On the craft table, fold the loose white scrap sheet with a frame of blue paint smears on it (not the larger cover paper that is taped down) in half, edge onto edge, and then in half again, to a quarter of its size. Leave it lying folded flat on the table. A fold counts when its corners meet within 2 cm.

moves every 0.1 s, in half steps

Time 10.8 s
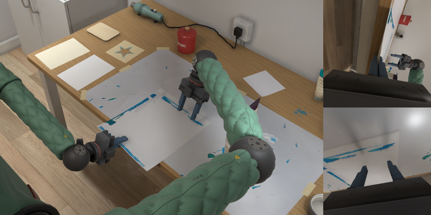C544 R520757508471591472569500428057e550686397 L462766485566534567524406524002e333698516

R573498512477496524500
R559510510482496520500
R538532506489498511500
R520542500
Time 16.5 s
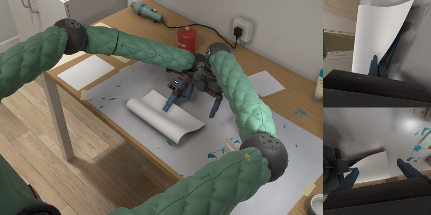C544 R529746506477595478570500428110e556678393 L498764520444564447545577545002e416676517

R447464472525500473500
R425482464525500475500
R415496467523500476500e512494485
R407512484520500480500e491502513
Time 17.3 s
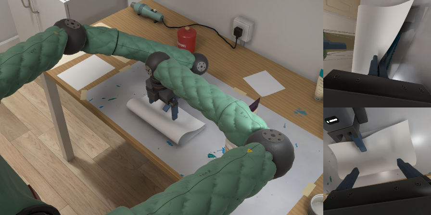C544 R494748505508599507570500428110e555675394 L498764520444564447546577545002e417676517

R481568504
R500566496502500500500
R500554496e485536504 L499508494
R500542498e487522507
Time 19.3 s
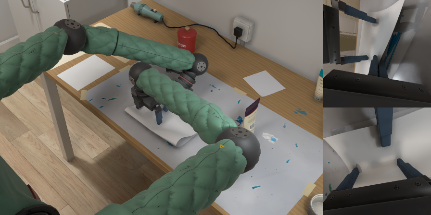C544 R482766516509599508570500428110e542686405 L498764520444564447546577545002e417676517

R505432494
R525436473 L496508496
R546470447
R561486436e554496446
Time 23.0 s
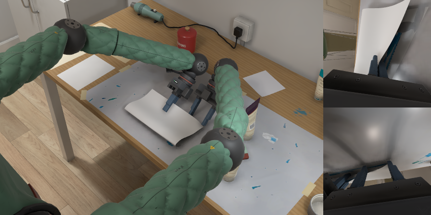C544 R527764506452574453570500429058e534692409 L498764520444564447545577545002e416676517

R495516489 L498506496
R494512497 L496496496
L498484498
L509480507
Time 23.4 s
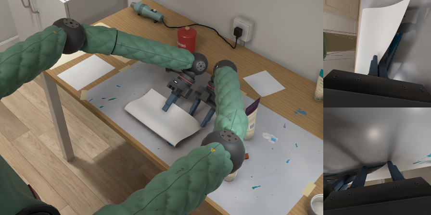C544 R527764506452574453570500428057e534693409 L497763519444564447546577545002e415676517

L521484514
R497512494 L522492517
L520496518
L511506511
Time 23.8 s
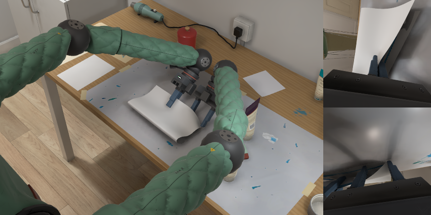C544 R527764506452573453570500428057e533693409 L502761523444564447546577545002e421676515

L504514502
R495512493 L500518500e530520481
L500514498
L500508498
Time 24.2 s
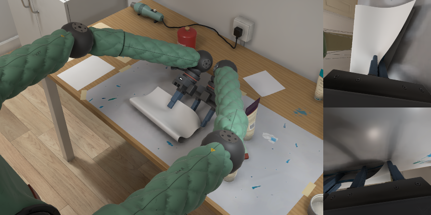C544 R527764506452574453570500428057e534693409 L503764524444564447546577545002e423678514

hold
L498508496
hold
L498506496
L498496496
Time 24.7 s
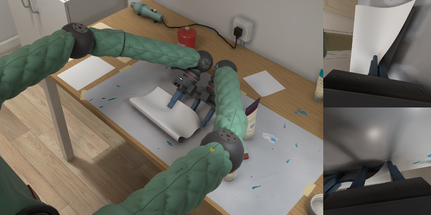C544 R527764506452574453570500428057e533693410 L503764524444564447545577545002e423678514

L500486496
L508482501502508500500
L516488504502514500500
R497512494 L514500500500510500500
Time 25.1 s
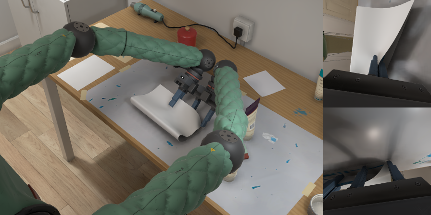C544 R527764506452574453570500428057e534693409 L504762525442564451548576543002e425677513

L504508498
L498512500
R496510496 L498514498
R502498500
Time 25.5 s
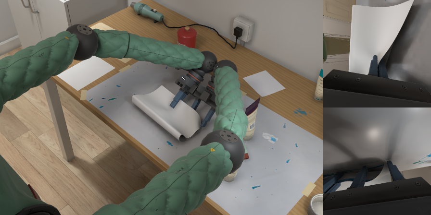C544 R527764506452574453570500428057e533693410 L505764525441564451549577542002e427678512

R511486505
R525480513502500498497
R532476516502500498509 L498508496
R525472513509502491500
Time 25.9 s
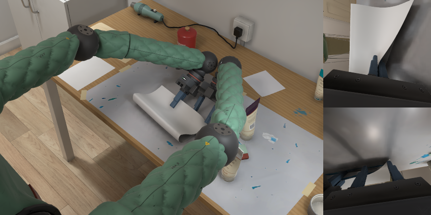C544 R531762509452574453570500428056e528690414 L505764525440563451548577541002e427678512

R517468506516504482500e532472485
R512464497520506478500 Le524514484
R503454494525504475500 L500508496
R491450489525502475500 L498508496
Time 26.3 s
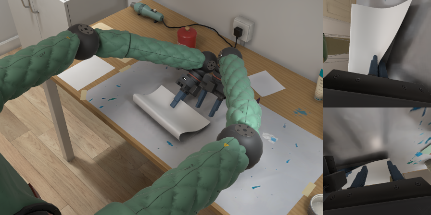C544 R534754510464587466568500426057e545682403 L505764525440564451548577542002e428677511

R483446486523500474500
R472452483523500474500
R458460477525500475500
R445476474525500477500 L496508496
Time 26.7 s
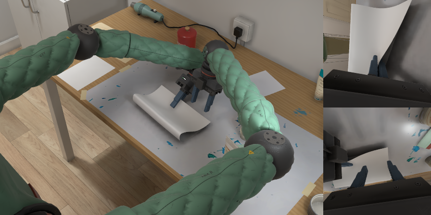C544 R528745507482597483568499426057e558674391 L505764525441564451548577542002e428678511

R431486472525500477500
R420500475520500478500e509492491
R412506480518500480500
R407510490514500483500
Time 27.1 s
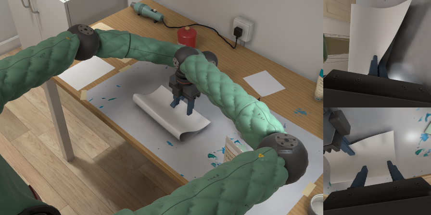C544 R512744502500600499567500426057e562671387 L505764525441564451548577542002e427678512

R406516498511500489500
R405522502509500491500
R407522504509500491500e459516546
R429514502507500493500e468508535
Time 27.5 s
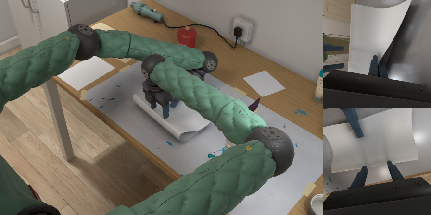C544 R491749503508599507567500426057e555673395 L505764525441564451548577542002e428678512

R472504499
R496498498
hold
L496508496
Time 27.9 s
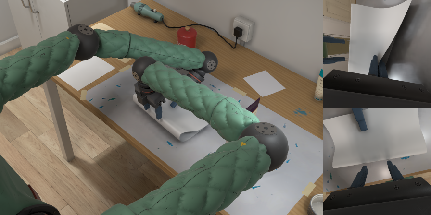C544 R487750503510599508567500426057e554672397 L505764525441564451548577542002e428678511

L496508496
hold
R500494496
hold
hold
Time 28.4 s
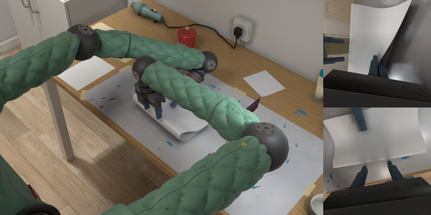C544 R487749503509599508567500426057e554672397 L505764525441564451548577542002e428678511

R500498500500500500540
R507504507500500500540
R515512512500500500540
R510526505500500500540
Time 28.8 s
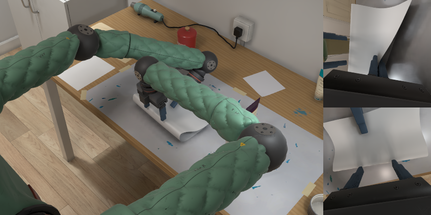C544 R489752505509599508567500426092e553673397 L505764525441564451548577542002e428678511

R496540496500500500528
R491542489
R491536489
R489532487e494522499
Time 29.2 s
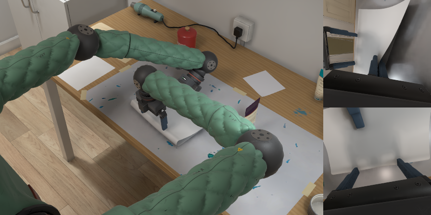C544 R487760503509599508567500426110e552679397 L505764525441564451548577542002e428678511

R489532487e492520503
R489532489
R491532491
R495528491
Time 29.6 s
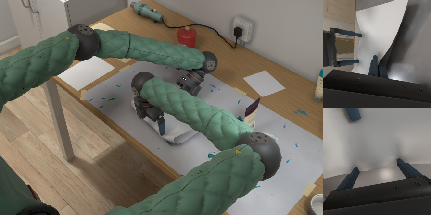C544 R486765502510599509567500426109e552681397 L505764525441564451548577542002e428678511

hold
hold
hold
hold
R500466498500500502500
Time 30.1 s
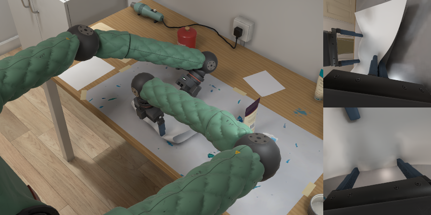C544 R486765501510599508567500426109e551682397 L505764525440564451548577541002e428678511

R501426506e503468506
R491424531e485464527
R476458550
R476508532
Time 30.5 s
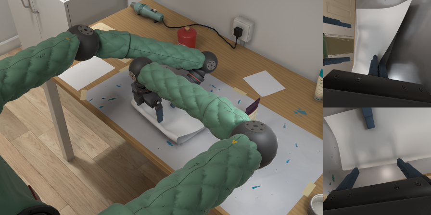C544 R484754508509599508567500426110e549675401 L505764525441564451548577541002e428678511

R483540504
R491550489
R491540487
R491534489e490522503
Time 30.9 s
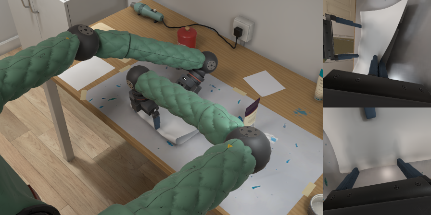C544 R481764508509599509567501426110e547681402 L505764525440564451548577541002e428678511

R495528491
R497520494
R498504496
R502464500
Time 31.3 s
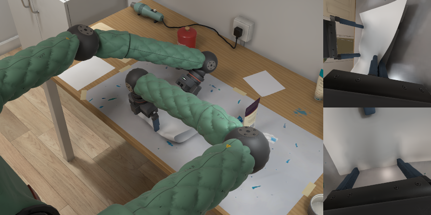C544 R480765507509599509567500426109e546682402 L505764525441564451548577541002e428678511

R501426506
R491428531e481470526
R476462550e457486544
R476506534e460512534
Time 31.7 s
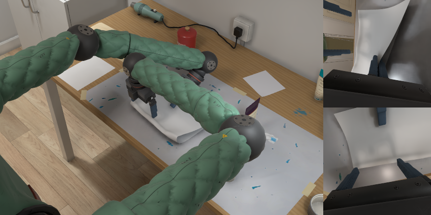C544 R478754514509599508567500426110e543676407 L505764525441564451548577541002e428678511

R485540504e476532514 L496508498
R491550487
R492542485 L498508496
R491534489
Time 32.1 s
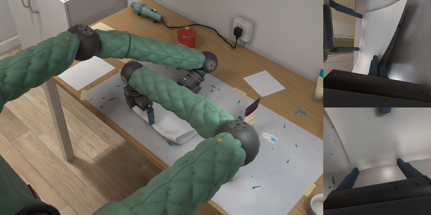C544 R475764513509599509567500426110e541681407 L505764525440564451548577542002e428678511

R495526493
R496520496
R498504498
R502464500e499486506
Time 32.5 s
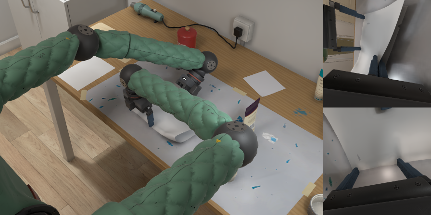C544 R475765513510599508567500426110e540683407 L505764525440564451548577541002e428678511

R508424499e512464499
R526426481 L496508496
R545456459
R556480450
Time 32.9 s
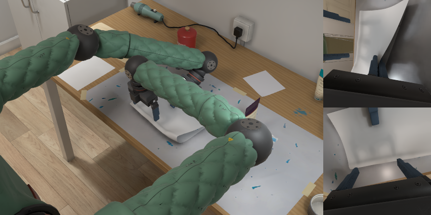C544 R482753508509599509567500426110e547676403 L505764525441564451548577542002e428678511

R558492448e545496455
R554498448
R550502451
R526526467
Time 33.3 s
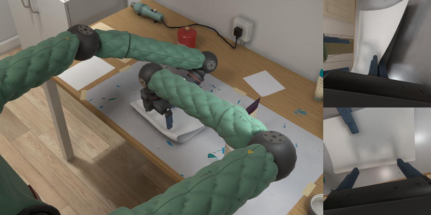C544 R492753499509599509567501426110e558674392 L505764525441564451548577542002e427678512

R502548482
R487552489e487530507
R487542489e489524505 L496508498
R491534491
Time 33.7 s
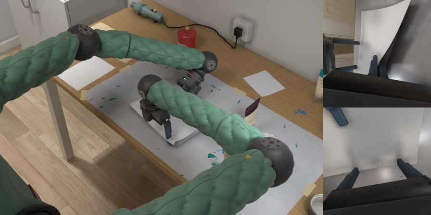C544 R491764496509599508567500426110e557679391 L505764525441564451548577541002e428678511

R495528493 L496508496
R499518494
R500504496
R502466498
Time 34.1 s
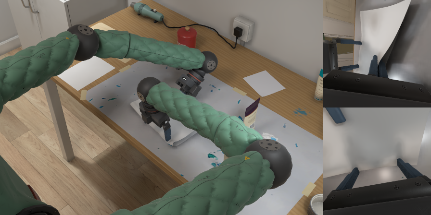C544 R491765496510599508567500426109e557681391 L505764525441564451549577542002e428678511

R510426499
R534428486e527464477
R550458469
R533508471
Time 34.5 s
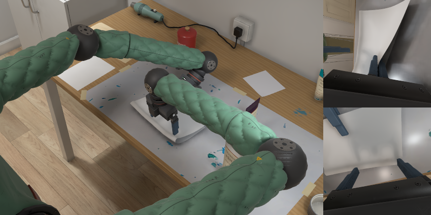C544 R498754492509599509567500426110e562674386 L505764525441564451548577542002e428678512

R504542482
R489552489
R489542491e489524507
R491534491e492522503
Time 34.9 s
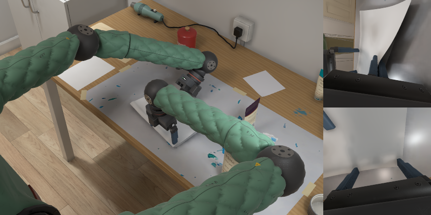C544 R497764490509599508567500426110e562679385 L505764525441564451548577541002e427678512

R495526491
R497518494
R498506496
R499478494
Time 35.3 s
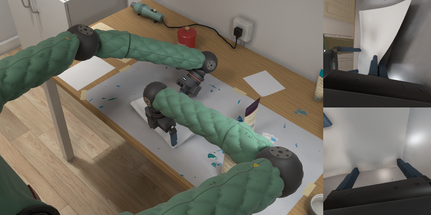C544 R496766490510599508567500426109e561680385 L505764525441564451549577542002e428678511

R498450498500502502500
R499452512500514500500e495484513
R497472528500528500500e481496528
R496488538500534500500e472506535
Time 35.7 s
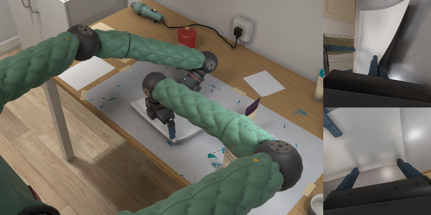C544 R496758494510599507556500417110e561677387 L505764525441564451548577542002e427678512

R496494540500534500500
R496502540502532500500
R494508540502530500500
R497520524500520500500
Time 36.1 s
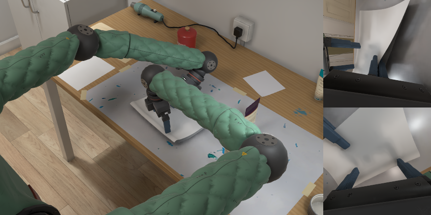C544 R495760503511599504536500407110e555679394 L505764525441564451548577542002e427678512

R497530508 L496506496
R500532498 L496494496
R500526496 L496482496
R500514496 L498480496
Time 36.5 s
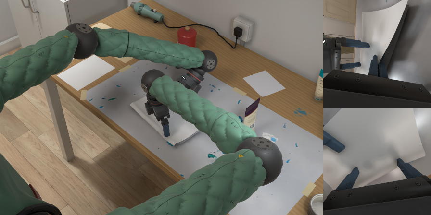C544 R495766503512599504534500406110e552684395 L505762525441564451549577542002e426677513

hold
R498504496
L500496498
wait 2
L498496498500500500515
hold
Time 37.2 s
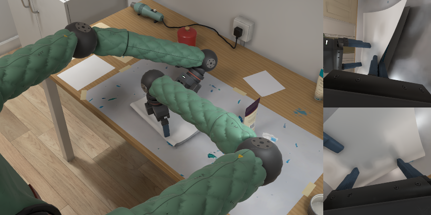C544 R495766503512599504534500406110e553684395 L505762525441564451549577542002e426677513

hold
hold
L502496498e530510483
Re493506505 L513484507e543504475
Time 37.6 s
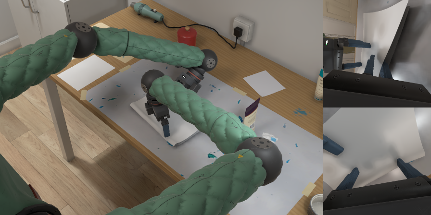C544 R495766503512599504534500406110e553684395 L505762525441564451549577542017e426676513

L523470515e558496470
L523470515e560494468
L517476514e552502469
L517460524502500498500e551494471
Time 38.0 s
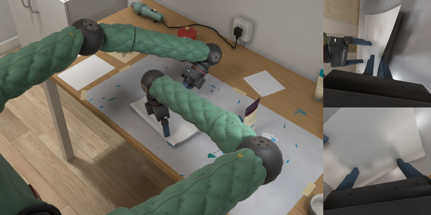C544 R495766503512599504534500406110e552683395 L510756529441564451549577542017e433672510

L516442540505498494500e547476475
L493436544511494487500e499456506
L467440543518490480500e444444534
L447444545521490476500
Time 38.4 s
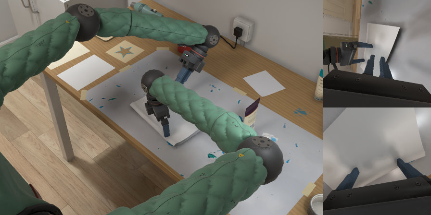C544 R495766503512599504534500406110e552683395 L508745538449573454553568550017e426658515

R498504498 L449444543519490476500
L467462525512492485500
R500504496 L491486505504498496500
hold
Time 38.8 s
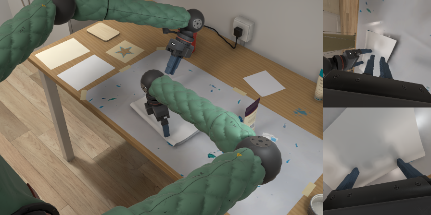C544 R495766503512599504534500406110e553683395 L502737544460582460558557558017e412650521

L500498498
L488496499502500498540
R498504496e493512505 L455490507511500489540e454488515
R498504496502496500500 L420484517520500478540e394466527
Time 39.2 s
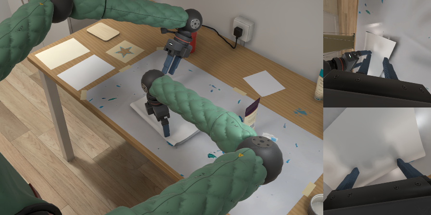C544 R495766503511599504534500406110e552683395 L500737545461583461559555559035e405648523

R503504494500484500500 L399480523527500473540e360464527
R511504493500472500500 L401480519527500473540e363474519
R517504492502464500500 L404482512527500473540
R517504492502462500500 L412486498527498475528
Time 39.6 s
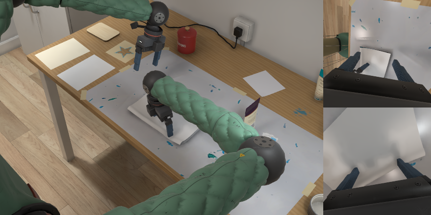C544 R496766502510599506550500414110e555682393 L476734550481596482568526568100e370639528

R517504494500462500500 L421490485526492479500
R516504498500462500500 L437492471526486481500
R516504500502464500500e502498498 L446496458526482481500e413498488
R518504498502464500500 L447498450528482481500
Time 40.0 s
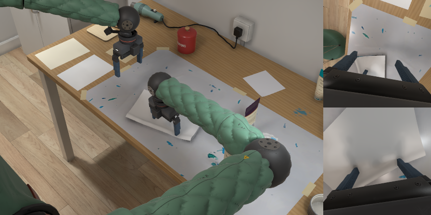C544 R499766502508599509572500431110e557680391 L461733544498600501563500577110e343637525

R516504500500462500500 L448496446528482481500
R516504502500462500500 L448496442526482481500
R514504504502462500500 L450496440526482481500
R514504504502462500500 L452498440526482481500e440516481
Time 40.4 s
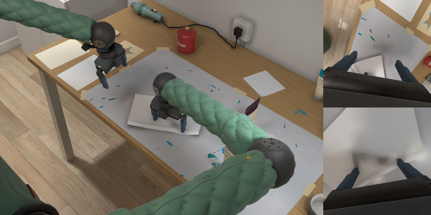C544 R502766503506599510586500450110e558679389 L451732534510597520552478582110e323640520

R514504504500462500500 L460504441528484481500
R513504505500462500500 L471510438528486481500
R511504505500462500500 L487518436528498483500
R513504507500462500500e495502508 L499522432530508483500
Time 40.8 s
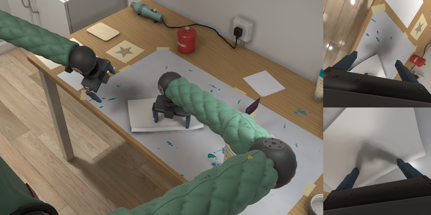C544 R505766504503599512597500475110e559678389 L443734521520589542538453580110e315645517

R513504507502462500500e495502510 L510528429530514481500e523530511
R511504507502462500500 L518534424530514481500
R509504507500462500500 L524532426530514481500
R504504504500462500500 L524538424532516481500
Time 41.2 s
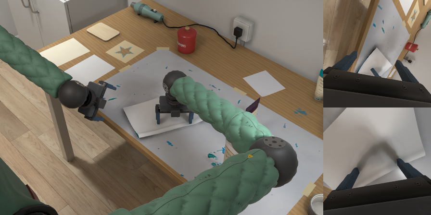C544 R507766507499599512600500507110e559677389 L447742504538571559537429560110e322653520

R492504495500462500500 L526540430530516481500e576556520
R483504486500462500500 L529544433528516481500e582558521
R474504477500462500500 L537554442526518481500e587566516
R465504470502464500500 L544566446526520481500e589578510
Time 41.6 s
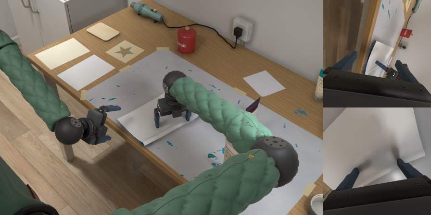C544 R504766505496599511594500534110e560677389 L453753490555550567532414539110e339666525

R460504461502478500500 L546568463522516480500e584576503
R458504457500492500500 L545562477520512482500e574566500
R460504457 L529538489511508489500
R466504462 L509508495
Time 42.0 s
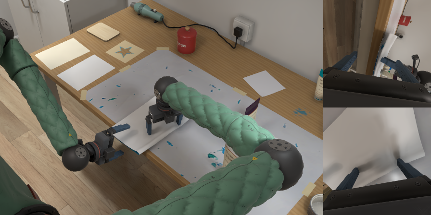C544 R496766498495599512591500542110e561676386 L462766485566534567524406524110e354680525

R471504469e498506502
R480504478
hold
R497504494
